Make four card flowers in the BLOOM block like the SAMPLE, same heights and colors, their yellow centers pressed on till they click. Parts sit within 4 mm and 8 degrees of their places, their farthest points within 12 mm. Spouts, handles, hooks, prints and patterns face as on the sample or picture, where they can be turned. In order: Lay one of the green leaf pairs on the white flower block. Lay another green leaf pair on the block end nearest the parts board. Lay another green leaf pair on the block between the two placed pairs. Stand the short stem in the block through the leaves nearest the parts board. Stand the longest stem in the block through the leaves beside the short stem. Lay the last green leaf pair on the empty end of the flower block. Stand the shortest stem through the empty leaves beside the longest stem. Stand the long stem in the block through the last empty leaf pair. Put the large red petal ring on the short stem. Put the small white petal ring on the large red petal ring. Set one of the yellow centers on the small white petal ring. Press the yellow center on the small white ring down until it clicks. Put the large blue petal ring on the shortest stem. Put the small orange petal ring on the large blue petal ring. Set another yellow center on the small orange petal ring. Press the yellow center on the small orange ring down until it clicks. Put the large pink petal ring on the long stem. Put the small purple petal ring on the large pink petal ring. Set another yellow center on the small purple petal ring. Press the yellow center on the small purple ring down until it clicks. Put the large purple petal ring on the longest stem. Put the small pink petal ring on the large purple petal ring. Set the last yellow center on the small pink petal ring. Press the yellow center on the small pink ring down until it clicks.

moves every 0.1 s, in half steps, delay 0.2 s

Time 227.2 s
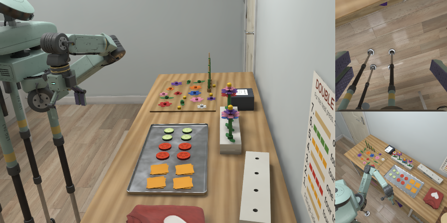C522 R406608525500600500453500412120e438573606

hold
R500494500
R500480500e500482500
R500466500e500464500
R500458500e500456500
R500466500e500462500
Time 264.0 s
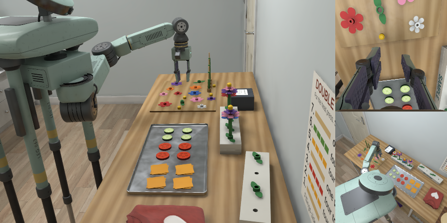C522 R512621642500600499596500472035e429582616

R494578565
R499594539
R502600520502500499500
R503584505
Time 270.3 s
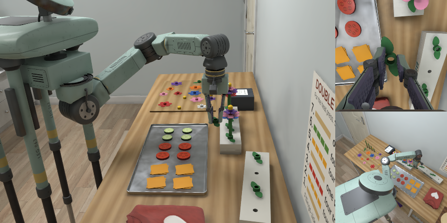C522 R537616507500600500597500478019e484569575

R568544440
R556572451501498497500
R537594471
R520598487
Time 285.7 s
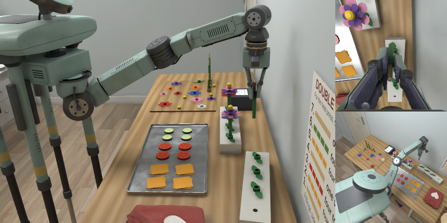C522 R568599514500600500596500472009e493568554

R497586490500502500500
R498564496
R499530498
R500508500
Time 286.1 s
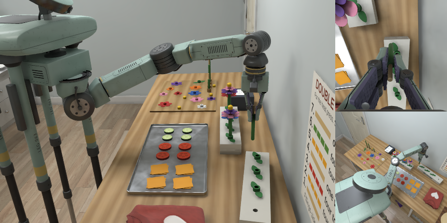C522 R567620510500600501595500470009e495577561

hold
R500500500
hold
hold
hold
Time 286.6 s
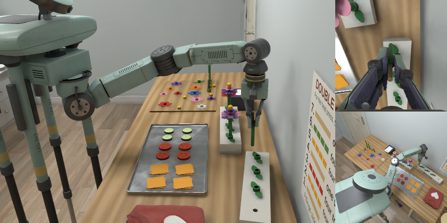C522 R566622510500600501595500470009e495578562

hold
R501500502
hold
R501500502
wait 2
R503502473500502500500
R507504446
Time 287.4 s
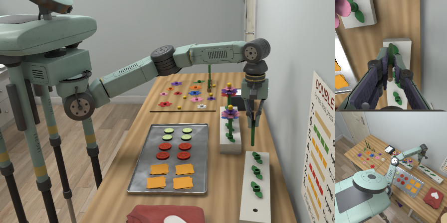C522 R567622510500600501595500470009e495578562

R506512440
R505516454
R504510477
hold
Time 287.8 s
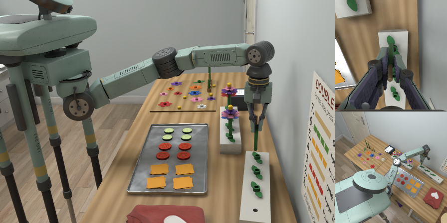C522 R568624500499600501595501469009e497579552

R500500500
hold
hold
hold
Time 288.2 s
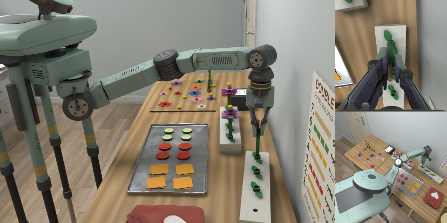C522 R568625498500600501595500469009e497579552

hold
R500502500497500499500
R500506500
R501508502500500500500
R500510500
R500512500
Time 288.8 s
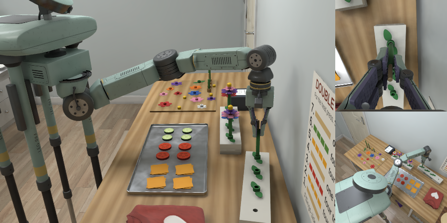C522 R568625498500600499595500470009e497580553

R500512500
R500512500
R500510500
R500510500
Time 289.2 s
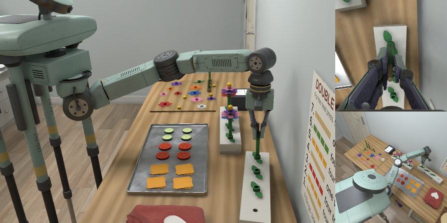C522 R568628499500600500595500469009e498581553

R500510500
R500512500
R500512500
R500510500
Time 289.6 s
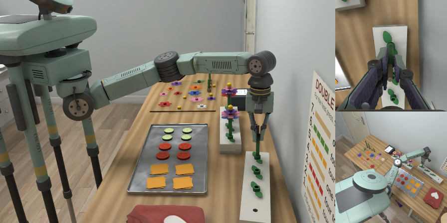C522 R568630498500600500595500469009e498582554

R500510500
R500510500
R500512500
R500512500
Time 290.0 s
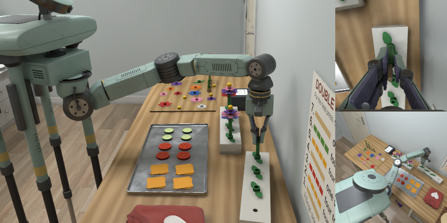C522 R568632498500600500595500469009e498583554

R500508500
R500504500
R500502500500500500514
hold
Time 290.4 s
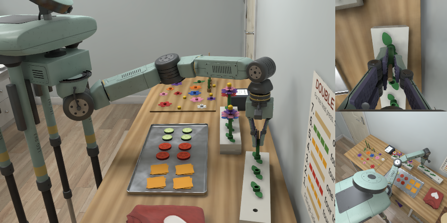C522 R568634498500600500595500469009e498584555

hold
hold
hold
hold
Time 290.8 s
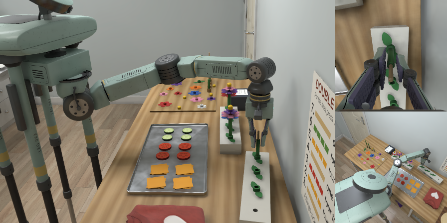C522 R568635498500600500595500469023e498584555

hold
hold
hold
R500468500
